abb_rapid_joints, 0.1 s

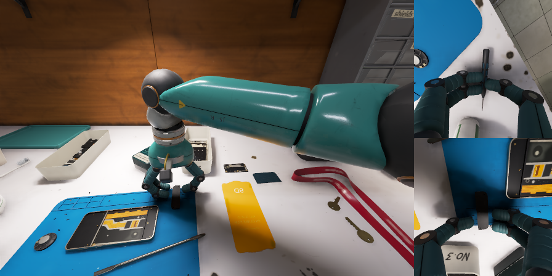R joints 68 6 -54 67 -132 92 146, 460 71 758, 1 2 -100, -12 99 2, 27, tips 0 -23 130, 12 21 131, -12 21 131. L joints 55 91 -83 124 -113 52 -166, 298 374 756, 2 -1 -100, -76 65 -2, 2, tips 0 12 130, 12 -8 131, -12 -8 131. Torso joints 470. Base. Head -1 29. Camera 199 -1 1048, 88 -1 -48, -1 -100 0
T_ROB_R: MoveAbsJ [67.6,6.3,-53.9,66.8,-131.7,92.2,145.9], vmax, fine, tool0;
T_ROB_R: g_MoveTo 26.8;
T_ROB_R: Set_thumb [0.0,-22.6,129.8];
T_ROB_R: Set_index [11.5,21.4,130.9];
T_ROB_R: Set_middle [-11.5,21.2,131.3];
T_ROB_L: MoveAbsJ [54.6,91.1,-82.5,124.1,-113.0,52.3,-165.7], vmax, fine, tool0;
T_ROB_L: g_MoveTo 2.1;
T_ROB_L: Set_thumb [0.0,11.5,129.8];
T_ROB_L: Set_index [11.5,-7.7,130.6];
T_ROB_L: Set_middle [-11.5,-7.7,130.8];
Set_torso [470.0];
Set_base [0.0,0.0,0.0];
Set_head [-0.6,28.5];

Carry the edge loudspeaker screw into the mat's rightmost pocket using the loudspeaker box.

T_ROB_R: MoveAbsJ [67.4,6.4,-54.0,67.3,-131.7,92.4,146.2], vmax, fine, tool0;
T_ROB_R: g_MoveTo 27.1;
T_ROB_R: Set_thumb [0.0,-22.8,129.9];
T_ROB_R: Set_index [11.5,21.6,130.9];
T_ROB_R: Set_middle [-11.5,21.3,131.2];
T_ROB_L: g_MoveTo 0.1;
T_ROB_L: Set_thumb [0.0,7.1,127.0];
T_ROB_L: Set_index [11.5,-2.7,127.6];
T_ROB_L: Set_middle [-11.5,-2.7,127.9];
Set_base [0.1,-0.1,0.0];
Set_head [-0.6,28.3];
